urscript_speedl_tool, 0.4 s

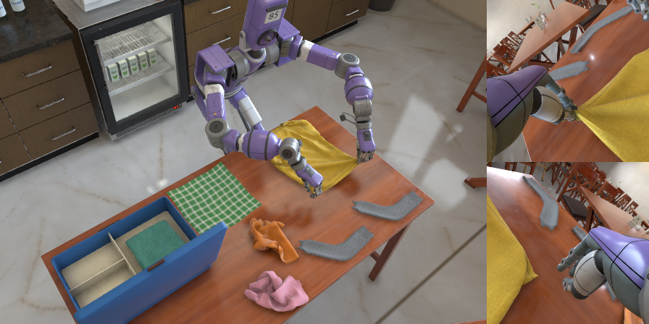R 322 1414 1044, 7 100 -5, 84 -9 -54, 8, tips 10 35 121, 27 57 127, 1 60 128, -13 59 122. L 542 1412 1209, 2 100 -9, -21 9 97, 0, tips 15 -42 125, 23 -53 127, 5 -46 124, -12 -47 121. Base. Camera 1486, 3 77 64, 100 -3 0

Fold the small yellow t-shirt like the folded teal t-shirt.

speedl(in_tool([0.037, 0.002, 0.017, 0.05, 0.04, -0.61]), a=5) # right
rq_move(173) # right
set_thumb([0.005, -0.005, 0.003]) # right
set_index([-0.010, 0.007, -0.004]) # right
set_middle([0.003, 0.004, -0.005]) # right
set_ring([0.001, 0.009, 0.001]) # right
speedl(in_tool([0.000, 0.000, 0.000, 0.00, 0.00, 0.00]), a=5) # left
rq_move(255) # left
set_thumb([0.000, 0.000, 0.000]) # left
set_index([0.000, 0.000, 0.000]) # left
set_middle([0.000, 0.000, 0.000]) # left
set_ring([0.000, 0.000, 0.000]) # left
set_base([0.000, 0.000, 0.000])
